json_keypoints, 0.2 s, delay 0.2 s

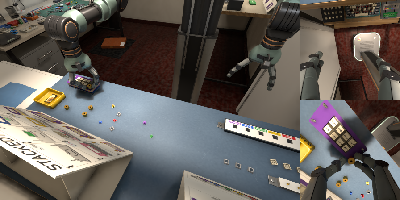R 414 -357 48, 0 0 -100, -75 66 0, 20, tips 0 -19 146, 12 18 146, -12 18 147. L 173 263 62, -1 -1 -100, -13 -99 1, 126, tips 0 75 145, 12 -74 147, -12 -74 147. Base. Camera 749 74 471, -61 -27 -75, -37 93 -3
{"right": {"points": [414.6, -356.7, 168.3, 429.5, -370.2, 48.3, 399.4, -343.9, 48.3], "thumb": [0.0, -19.0, 145.7], "index": [11.5, 18.2, 146.2], "middle": [-11.5, 18.0, 147.0]}, "left": {"points": [173.9, 263.7, 182.2, 163.4, 190.5, 62.7, 182.5, 335.3, 61.7], "thumb": [0.0, 75.1, 145.4], "index": [11.5, -74.1, 146.5], "middle": [-11.5, -74.1, 146.5]}, "base": [0.0, 0.0, 0.000]}

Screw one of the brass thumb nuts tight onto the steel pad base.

{"right": {"points": [414.6, -356.6, 168.4, 421.9, -363.6, 48.5, 406.8, -350.5, 48.4], "thumb": [0.0, -9.7, 145.7], "index": [11.5, 9.9, 147.0], "middle": [-11.5, 14.4, 147.2]}, "left": {"points": [174.0, 264.0, 182.1, 163.5, 190.7, 62.7, 182.7, 335.5, 61.5]}, "base": [0.0, 0.1, 0.000]}
